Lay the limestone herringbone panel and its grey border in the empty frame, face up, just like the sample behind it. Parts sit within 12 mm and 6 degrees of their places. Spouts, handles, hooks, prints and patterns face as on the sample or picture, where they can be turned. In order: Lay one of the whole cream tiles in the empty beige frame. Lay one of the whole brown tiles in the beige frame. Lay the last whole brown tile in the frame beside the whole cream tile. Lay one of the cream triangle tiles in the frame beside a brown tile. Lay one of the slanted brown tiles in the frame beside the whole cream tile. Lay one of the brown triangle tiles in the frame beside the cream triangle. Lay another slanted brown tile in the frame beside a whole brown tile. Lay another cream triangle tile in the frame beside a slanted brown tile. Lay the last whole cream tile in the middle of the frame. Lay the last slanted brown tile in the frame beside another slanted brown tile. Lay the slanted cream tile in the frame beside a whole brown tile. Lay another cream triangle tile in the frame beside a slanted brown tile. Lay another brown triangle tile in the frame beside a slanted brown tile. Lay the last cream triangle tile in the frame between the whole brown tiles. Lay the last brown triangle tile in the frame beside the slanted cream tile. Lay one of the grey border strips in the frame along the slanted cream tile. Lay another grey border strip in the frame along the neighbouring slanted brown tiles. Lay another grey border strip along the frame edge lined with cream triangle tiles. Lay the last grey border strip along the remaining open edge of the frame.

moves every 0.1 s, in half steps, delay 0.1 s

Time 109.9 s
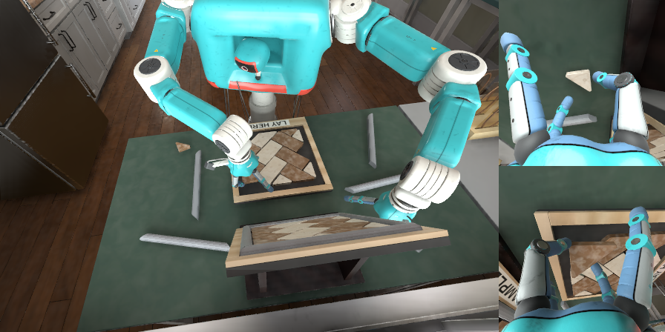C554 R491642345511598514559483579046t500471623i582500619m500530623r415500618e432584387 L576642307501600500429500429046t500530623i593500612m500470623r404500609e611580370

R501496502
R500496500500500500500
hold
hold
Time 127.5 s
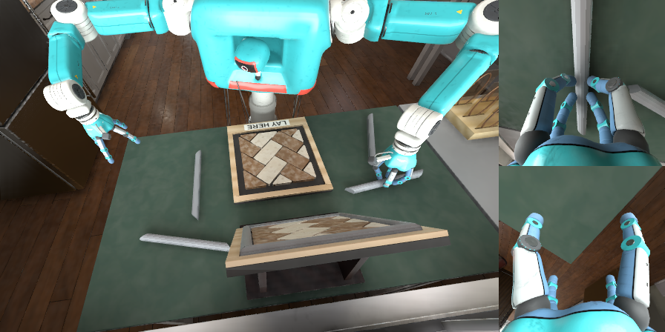C554 R377639381510599509401510502126t500427623i573500623m500572623r427500623e358566445 L599650346504599486414511550025t500519624i520500624m500480624r481500624e640566402

Li485500492
Lt500491495r515500492
hold
L500492500t500491496
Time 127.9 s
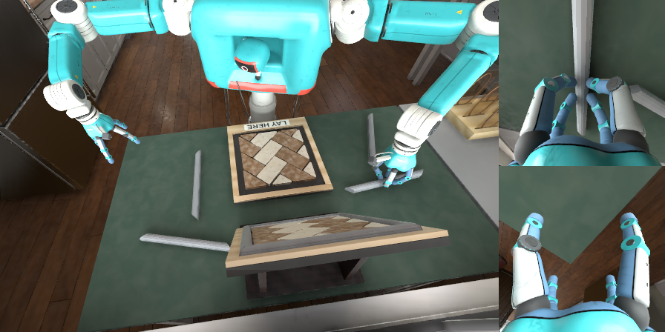C554 R377639381510599509401510502126t500427623i573500623m500572623r427500623e358566445 L599651346504599486414511550024t500518622i519500623m500481623r481500623e640566402

L500482500
L500472500
L499468503
L499466503
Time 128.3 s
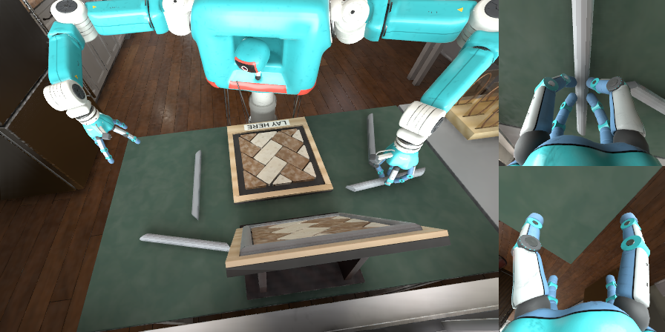C554 R377639380510599509401510502126t500427623i573500623m500572623r427500623e358566445 L599647346504599486414511550024t500518622i519500623m500481623r481500623e640565403

L496468502500502500500
L486474507500504500500
L472480515500506500500e495488494
L449484524500508500500e493498486
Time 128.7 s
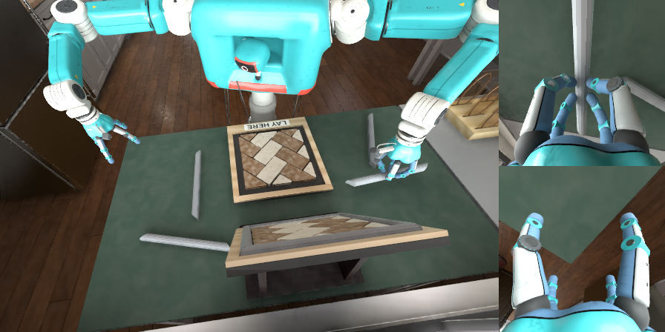C554 R377639380510599509401510502126t500427623i573500623m500572623r427500623e358566445 L597642347504599486415510552024t500518622i519500623m500481623r481500623e640563404

L427488533500512500500e490512476
L406490544500516500500
L389486551500520500500
L378484556501522502500
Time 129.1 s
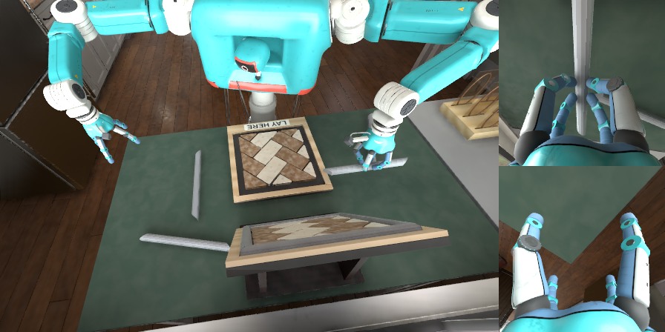C554 R377639380510599509401510502126t500427623i573500623m500572623r427500623e358566445 L579640355503599486421511560024t500518622i519500623m500481623r481500623e638564399

L374482556501524502500
L372482557500524500500e421542408
L373486559500522500500e399542406
L373490559500522500500e383540409
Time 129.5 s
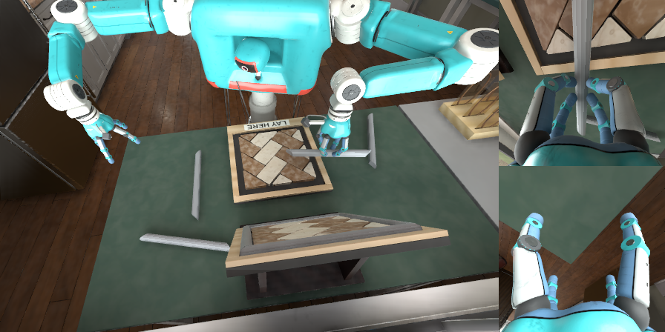C554 R377639380510599509401510502126t500427623i573500623m500572623r427500623e358566445 L551637367500599486433511573024t500518622i519500623m500481623r481500623e625574382

L373494559500522500500
L373498559501524502500
L373502559501524502500
L373506559500522500500
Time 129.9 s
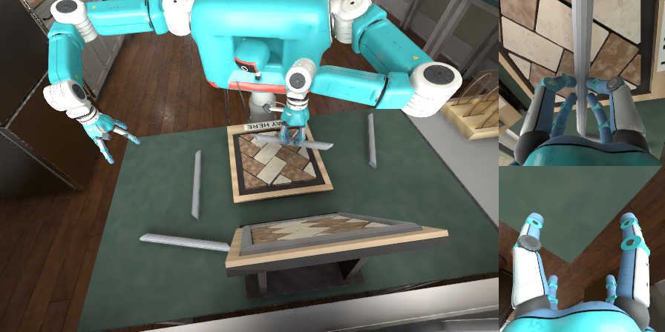C554 R377639380510599509401510502126t500427623i573500623m500572623r427500623e358566445 L526636378498599486445511583024t500518622i519500623m500481623r481500623e597582364

L371510560500522500500t500492496m500515491
L373512559501524502500
L376510560501524502500
L386506554499522503500
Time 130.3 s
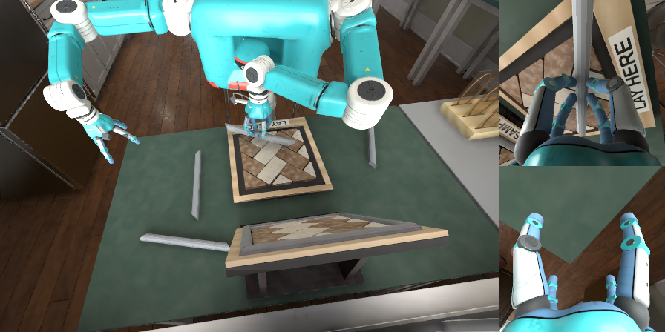C554 R376639380510599509401510502126t500427623i573500623m500572623r427500623e358566445 L495640391496599487462510592024t500518622i519500623m500481622r481500623e563588360

L399504548499518503500
L419502540500514500500
L442500528500512500500
L464498518
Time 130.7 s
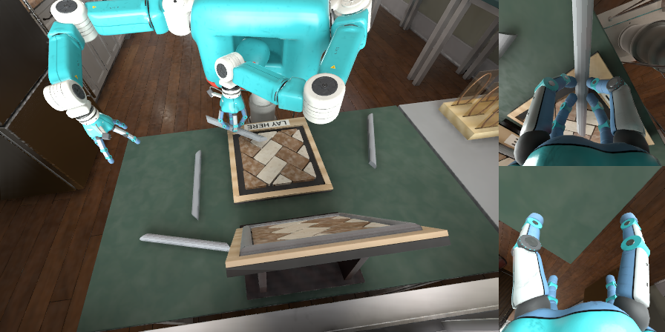C554 R376639380510599509401510502126t500427623i573500623m500572623r427500623e358566445 L474641400494599487473511596024t500518622i519500623m500481622r481500623e539588366

L482496509501504502500
L493496504
L498496501
hold
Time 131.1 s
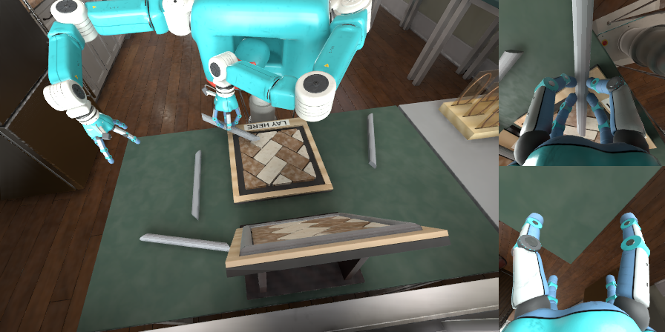C554 R377639380510599509401510502126t500427623i573500623m500572623r427500623e358566445 L470641402493599488476510597024t500518622i519500623m500481622r481500623e534588369

hold
L501496502
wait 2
B500500503
B499500511
B498500524
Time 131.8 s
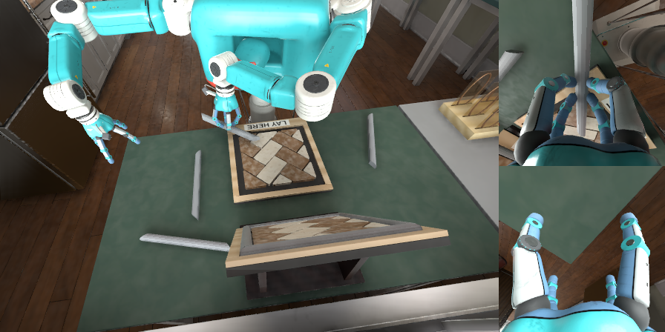C554 R377639380510599509401510502126t500427623i573500623m500572623r427500623e358566444 L471641402493599488476510597024t500518622i519500623m500481622r481500623e534588369

R501496502500498500500 B496500537
B495502547
R502498499 B495503556
L502498499 B494504565
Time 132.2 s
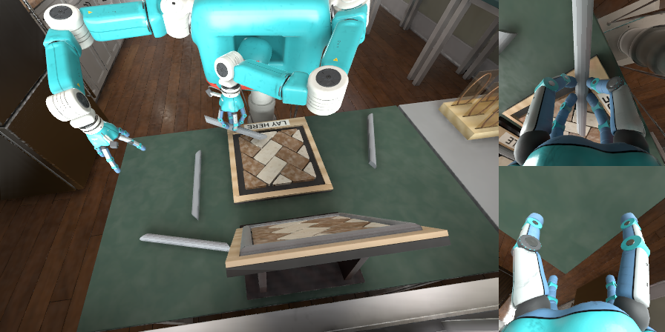C554 R384639371509599510401510492126t500427623i573500623m500572623r427500623e359566432 L475641401494599487467510594024t500518622i519500623m500481622r481500623e542588373

R502498499 B493506572
B493508578
R502498499 L500496500499498498500 B493510582
Lt500492497i485499492m500515492r516499491 B492512585
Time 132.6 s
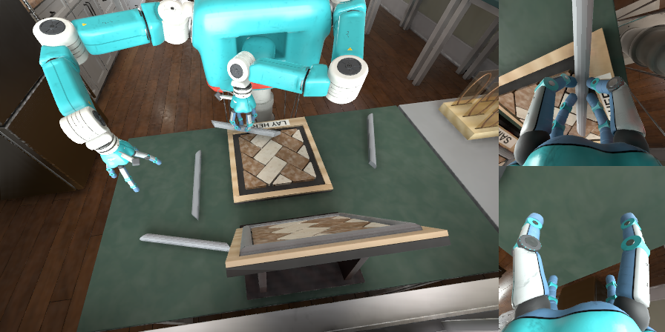C554 R402639352507599511404510474126t500427623i573500623m500572623r427500623e366566408 L486641399497599486450510586024t500518622i519500623m500481622r481500623e557588385

B492514583
L501498502 B493517579
B493519575
B494521568
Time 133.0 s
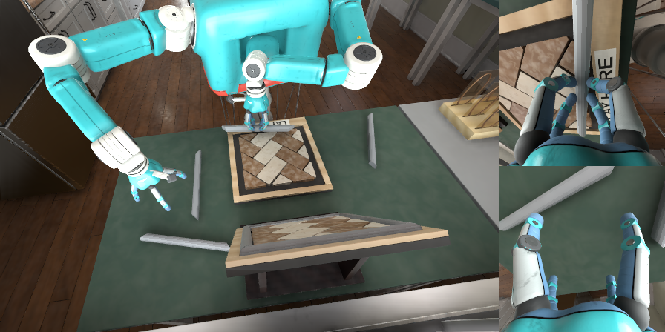C554 R426639335505599513412510454126t500427623i573500623m500572623r427500623e379567382 L498641399501599486432511573024t500518623i519500623m500481622r481500623e570588400

B495523561
L500496500 B497525550
B500526541
B502527527
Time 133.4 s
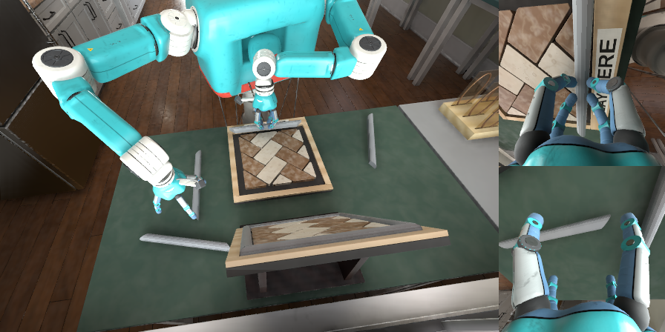C554 R445639327502599513420510441126t500427623i573500623m500572623r427500623e390567368 L506641401503599486422511561024t500518623i519500623m500481622r481500623e576588412

R500498500
L496496502498502501500
hold
R499496503 L499496503500500500500
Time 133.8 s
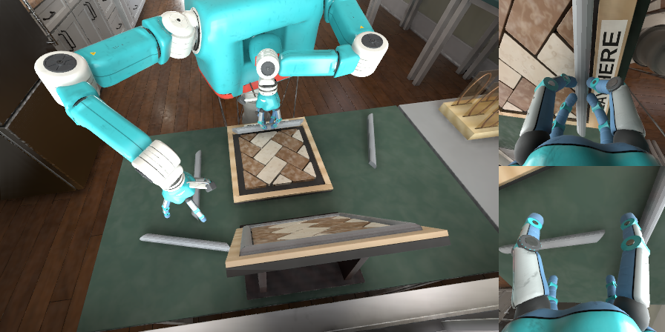C554 R449639325502599513422510438126t500427623i573500623m500572623r427500623e394566363 L508641402503599486420511559024t500518623i519500623m500481622r481500623e579588416

hold
hold
hold
B500500500
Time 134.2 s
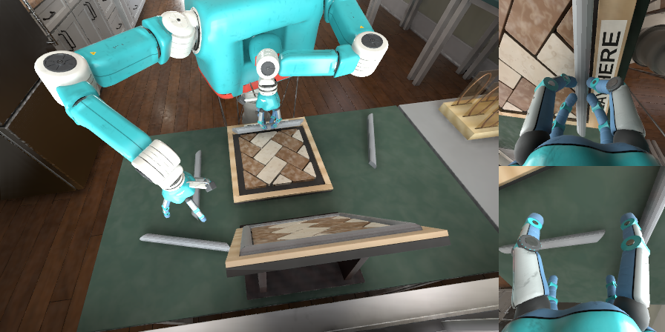C554 R449639325502599513422510438126t500427623i573500623m500572623r427500623e394566363 L508641401503599486420511559024t500518623i519500623m500481622r481500623e579588416

hold
hold
R494498501 L498496501
R494500501500502500500 L497498499500502500500
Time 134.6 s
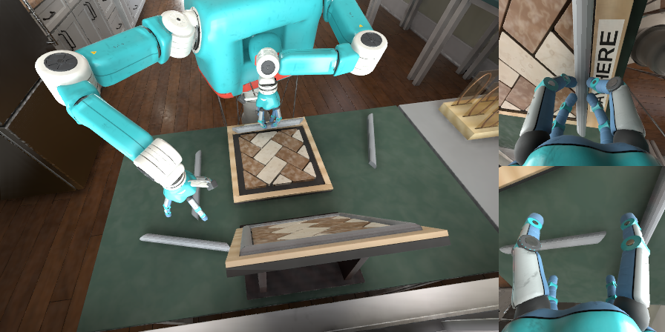C554 R450639325502599513423510438126t500427623i573500623m500572623r427500623e395566362 L508641402503599486420511559024t500518623i519500623m500481622r481500623e579588417

R494496501t500505500i495500500m500496500r505500500
R498496479t500513500i488500500m500489500r512500500 L499500507
R499500446m500489500r512500500 L502506508499500503500
R494506415t500510500i490500499m500490499r511500500 L503510505
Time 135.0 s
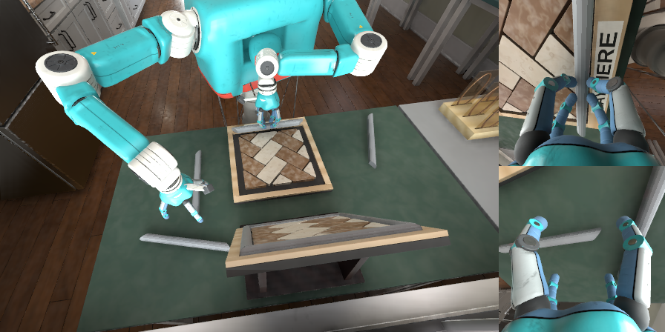C554 R448639322502599513422510439116t500435623i565500624m500565624r435500624e395567362 L508642402502599486421511560024t500518623i519500623m500481622r481500623e578588416

R490510402t500506500i490500499m500490499r511500500 L501508506
R489512413500502500500t500505500i489500500m500490500r511500500 L500508504
R491512435t500505500i489500500m500488500r511500500 L498510501
R495506464t500505500i488500500m500488500r511500500 L501506497
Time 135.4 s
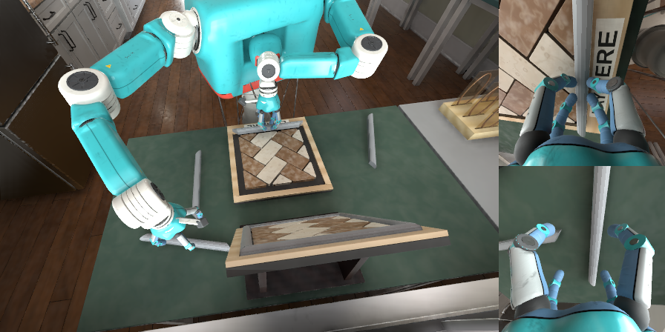C554 R447642302502599514421511440096t500444623i553500623m500553623r448500623e406573355 L508644403502599486420510560024t500518623i519500623m500481622r481500623e579590417

Rt500507500i488500500m500488500r511500500 L501502497
Rt500508500i488500500m500488500r512500500 L501500497500500500500
Rt500509500i488500500m500488500r512500500 L500500500
Rt500509500i488500500m500488500r512500500 L500504500
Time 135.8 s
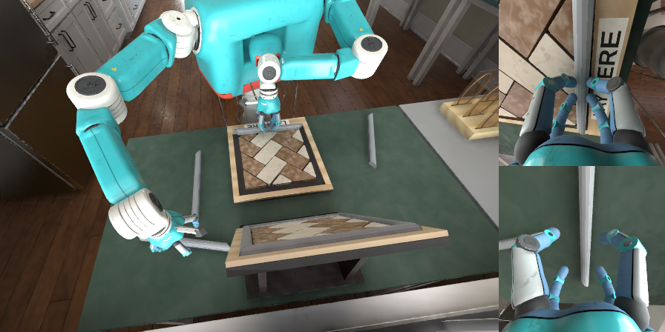C554 R446643299502599514421510439074t500452623i540500623m500540623r460500623e410575354 L508645402501599486420509560024t500518623i519500622m500481622r481500623e580590417

Rt500510500i489500500m500493500r507500500 L498508501
Rt500512500i494500500m500494500r506500500 L499506503
Rt500512500i496500500m500496500r504500500 L499508503t500490495i485500493m500514493r514500493
Rt500502499i496500499m500495499r505500499 Lt500494496i490500495m500510495r510500495
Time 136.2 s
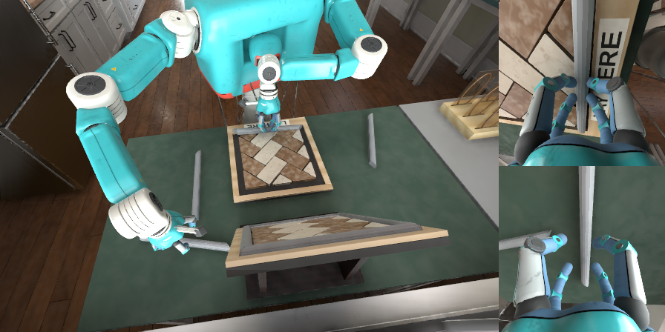C554 R446643299502599513421510439052t500465623i529500623m500530623r470500623e410575354 L508646402501599485420510560024t500518623i519500622m500481622r481500622e580591417

Rt500504499i491500498m500491498r509500498 Lt500500499i498500499m500502499r502500499
Ri498500499m500498499r502500499 Lt500505501i504500501m500496501r496500501
Rt500507499i495500498m500495498r505500498 Lt500505501i505500501m500496501r495500501
Rt500502501i504500501m500503501r497500501 Lt500505501i505500502m500495502r495500501
